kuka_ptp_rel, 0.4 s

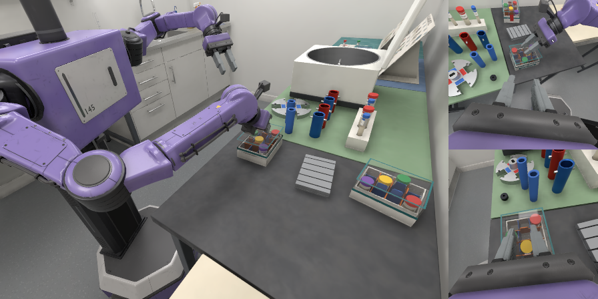R joints 69 12 108 77 61 63 -33, 576 139 97, 21 68 -71, 96 -29 0, 31. L joints 70 106 122 134 100 61 -36, 431 289 235, 50 -50 -71, -70 -71 0, 36. Torso joints 715. Camera 643 -481 482, -25 76 -61, 96 26 -6

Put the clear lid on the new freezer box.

R: PTP_REL {A1 -0.34, A2 0.18, A3 -0.10, A4 0.09, A5 -0.01, A6 -0.33, A7 -0.07}
R: GRIP(0.0)
